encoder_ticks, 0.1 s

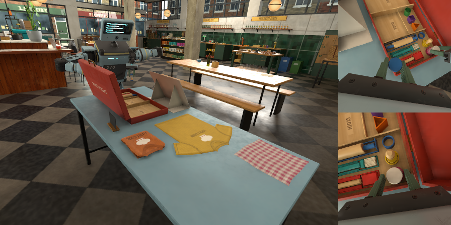R joints 111 60 -97 133 48 -74 77, 471 -233 64, 47 3 -88, 6 -100 0, 52. L joints 133 32 -97 129 -117 70 -106, 469 36 188, 50 -29 -81, -50 -87 0, 31. Torso joints 360. Base. Camera 2086 -661 588, -74 53 -41, 57 82 4
3309,2726,947,3560,2598,1201,2920,52,3560,2413,939,3513,722,2845,841,31,360,0,0,2048

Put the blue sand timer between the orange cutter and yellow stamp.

3308,2726,947,3559,2598,1202,2920,52,3502,2417,997,3514,708,2892,817,26,360,0,0,2048
